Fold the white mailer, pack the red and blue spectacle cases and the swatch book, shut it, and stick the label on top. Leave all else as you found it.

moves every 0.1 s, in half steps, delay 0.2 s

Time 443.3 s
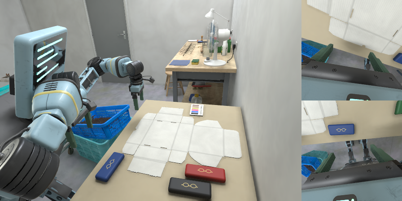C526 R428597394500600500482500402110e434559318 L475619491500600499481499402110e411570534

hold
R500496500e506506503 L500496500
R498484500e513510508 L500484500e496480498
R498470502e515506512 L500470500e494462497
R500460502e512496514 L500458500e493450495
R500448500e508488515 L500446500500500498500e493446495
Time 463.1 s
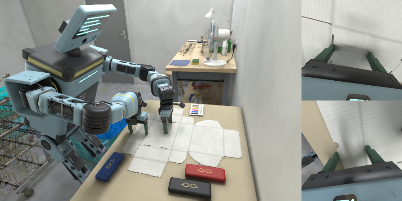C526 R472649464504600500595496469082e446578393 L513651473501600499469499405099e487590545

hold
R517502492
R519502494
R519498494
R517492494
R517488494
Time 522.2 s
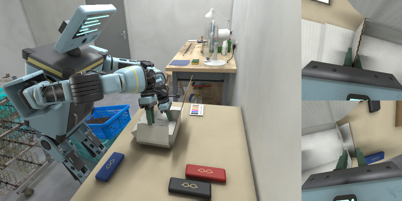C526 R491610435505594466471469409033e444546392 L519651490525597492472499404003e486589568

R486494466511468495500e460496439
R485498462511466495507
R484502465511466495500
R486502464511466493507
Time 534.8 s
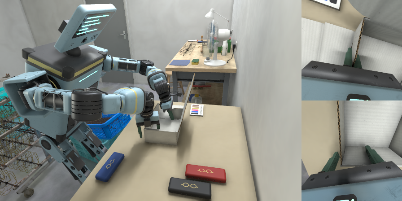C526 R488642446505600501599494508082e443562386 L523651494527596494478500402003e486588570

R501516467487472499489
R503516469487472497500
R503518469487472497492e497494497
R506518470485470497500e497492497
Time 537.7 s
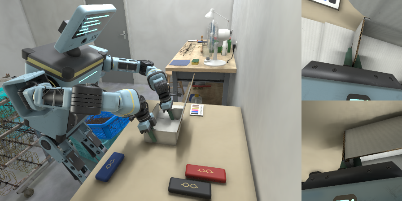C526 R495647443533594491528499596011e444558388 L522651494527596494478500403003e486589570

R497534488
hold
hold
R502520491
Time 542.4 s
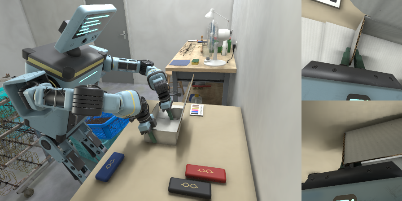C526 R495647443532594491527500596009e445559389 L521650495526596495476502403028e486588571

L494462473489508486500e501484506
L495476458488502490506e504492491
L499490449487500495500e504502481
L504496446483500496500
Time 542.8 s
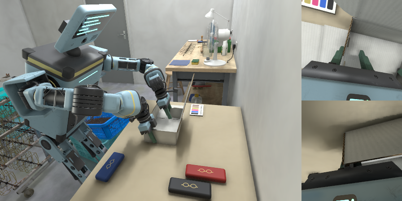C526 R495647443532594491528500596009e445559389 L520643489535593487472497404050e486586571

L517498447482500494500
L524500450484500493500
L526500461487498495500
L518500480491498498482
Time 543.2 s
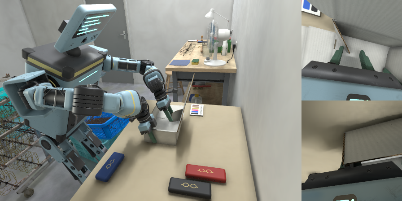C526 R495647443532594491528500596009e445559389 L522642478539589476471487405050e487588566

L488488511498502502500
L460470540502502508467
L458456550502502510500e495470552
L469452552502502508481
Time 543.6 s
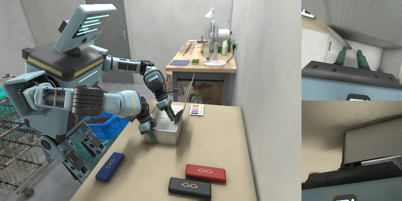C526 R495647443532594491528500596009e445559389 L519638479538589474472484405019e486588569

L475452553504502507500
L472460558504500507500
L462476568502500508500
L450492577502502508500
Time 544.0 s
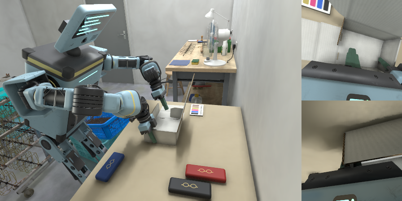C526 R495647443532594491528500596009e445559389 L512627491533591475472484405000e484581581

L445500582504502509500
L444506580504502509500e457486575
L450524571502502510500
L456546561502500510500
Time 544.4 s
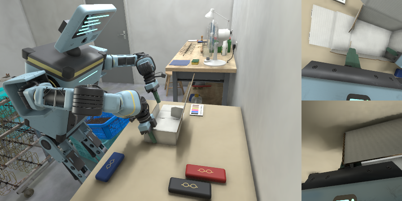C526 R495647443532594491528500596009e445559389 L500626508528593476471484406000e476579597

L465574543502500510500
L482584522504502507500
L516558509503502505500
L547520498501500504500
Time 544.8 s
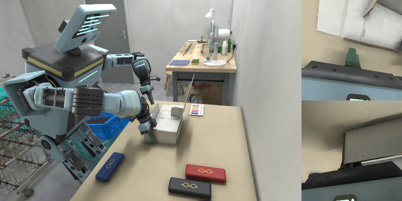C526 R495647443532594491528500596009e445559389 L492639518522595477472484405000e468583606

L559502489501500506500
L559500481502502508500e527494467
L553502470502502510500
L547502461502502510500
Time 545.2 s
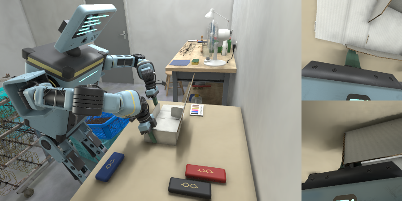C526 R495647443532594491529500596009e445559389 L502642516518596478472484406000e472583601

L537502453504502509500
L527502447504500509500
L514502442503502512500
L501502440503502514500
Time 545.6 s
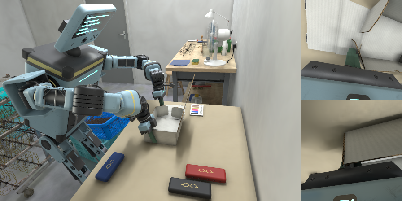C526 R495647443532594490529500596009e445559389 L510642506510598480472484405000e479584589

L487502443505502513500
L474502448505502513500e519500449
L462504457503502512500e514500462
L458504468502502510500
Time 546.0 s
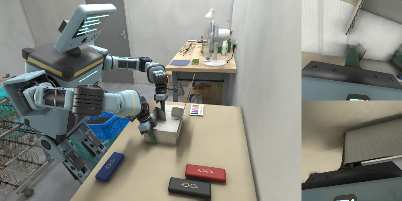C526 R495647443532594490529500596009e445559389 L507642494500599483472484405000e485585577

L461504480
L471502490
L485502497500500502500
hold
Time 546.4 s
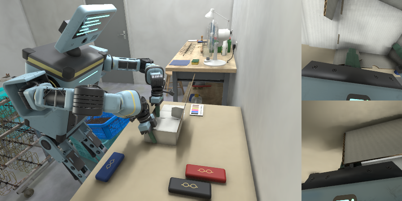C526 R495647443532594491528500596009e445559389 L499642489496599484472484405000e486586573

hold
L536478494498500500500
L567450497494500501500
L572434521489500505500
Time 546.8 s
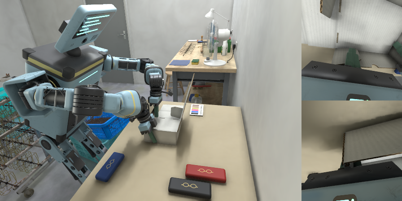C526 R495647443532594491528500596009e445559389 L500640489495599484472483406000e486585572

L558436548483500506500
L551452571479500507500
L547474582479500507500e472490574
L547490590481500506500
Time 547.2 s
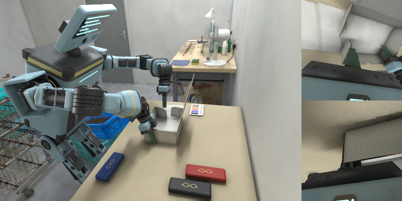C526 R495647443532594491528500596009e445559389 L513627498492596473473471408000e484581581

L547496592481500506500
L545504592481500508500
L543512591481500508500
L541524591479500507500
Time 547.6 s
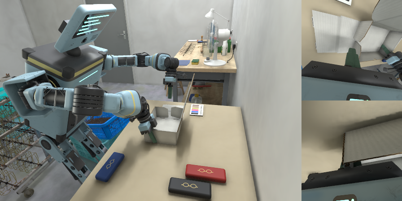C526 R495647443532594491528500596009e445559389 L523625518487590459475457413000e477581595

L536534588479500507500
L531544585481500506500e481512523
L527548576482500504500
L519534547488500503500
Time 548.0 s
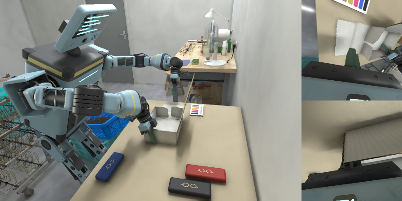C526 R495647443532594491528500596009e445559389 L530631538483582446477443421000e471584602

hold
hold
hold
hold
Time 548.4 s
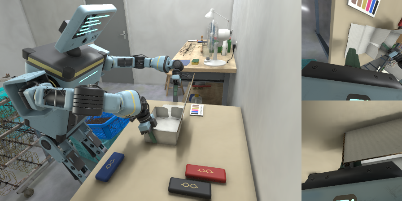C526 R495647443532594491528500596009e445559389 L532635544483579441478439424000e470586603

hold
L504504499
L507504496
hold
hold
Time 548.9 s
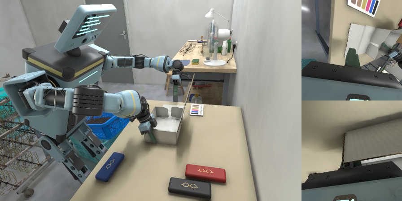C526 R495647443532594491528500596009e445559389 L532636544483579442478439424000e471586602

hold
R503518497505502497500 L504504499
R503508497513502493500 L504506499
R503506497519502492500 L503506497500502500500
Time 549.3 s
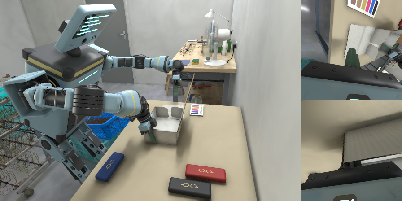C526 R495647443532594492528498596009e444559388 L533636544483579442478439424000e471586602

R503506497521500491500 L502504500
R502506498523500491500
R502506498521500491500 L499502496
R502506500513500495500 L493504479
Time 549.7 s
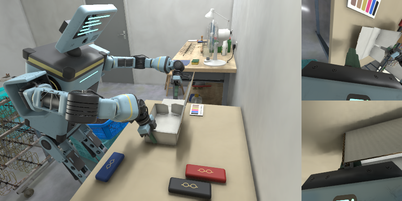C526 R495647443536593506528483594009e439562380 L533637543482579442477439424000e471586602

R500506500505500497500 L489504461
L486502454
L486502454
L491502471
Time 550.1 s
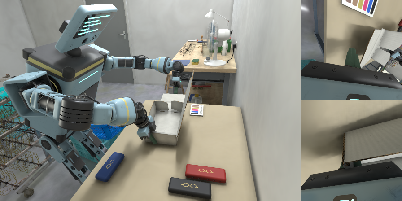C526 R495647442538592512528476593009e437563377 L531637536482579442477439424000e471587601

hold
hold
hold
hold
L498502500
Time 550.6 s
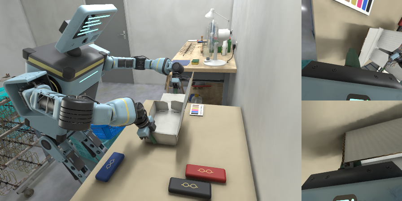C526 R495647442538592512528476593009e437563377 L530637533482579442477439424000e472588600

L496500501
hold
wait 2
R500506502488500503500e518490525 L498504490
R500506502475500506500 L493506479
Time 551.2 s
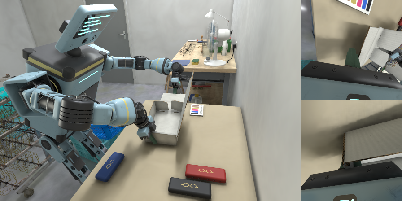C526 R495647442538592512528476593009e437563377 L530637533482579442477439424000e471588601

R500506502471500507500 L492504473
R500508502473500506500 L491500471
R500512500480500502500 L490486465502500500500
R498516498490500500500 L489472459506500499500
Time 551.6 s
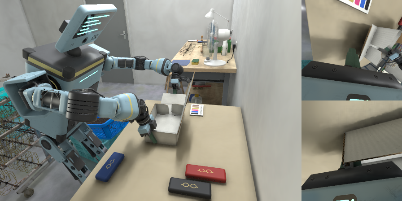C526 R495647443533594497529493595009e443559387 L528637529482579442477439424000e472588599

R495518497496500499500 L488462456510500498500
R495520497 L486460454513500495510e519474483
L485462452517500494500
L485468450521500493522
